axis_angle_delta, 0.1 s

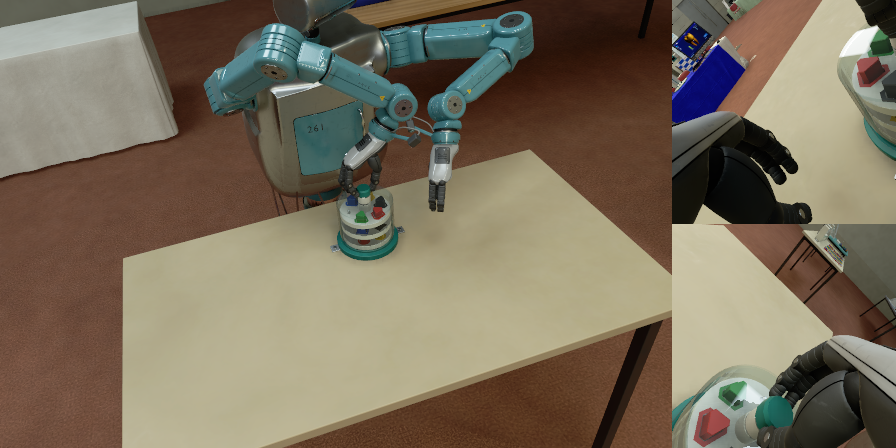R 413 -25 162, 0 0 -100, -12 -99 0, 26, tips 14 25 124, 24 66 125, 6 66 124. L 484 136 111, 0 0 -100, -85 53 0, 29, tips 15 -24 124, 24 -69 125, 7 -69 125. Base. Camera 1399 -414 941, -74 23 -64, 38 92 -10

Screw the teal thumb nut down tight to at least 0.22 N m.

right position: 0.0 -0.1 0.0; rotation: -0.24 0.97 -0.02 0.5; gripper: 1.2; thumb: 0.1 0.4 -0.1; index: 0.0 -0.1 0.0; middle: 0.0 -0.2 0.0
left position: 0.0 0.0 0.0; gripper: 3.0; thumb: 0.0 0.0 0.0; index: 0.0 0.0 0.0; middle: 0.0 0.0 0.0
base: 0.0 0.0 0.0
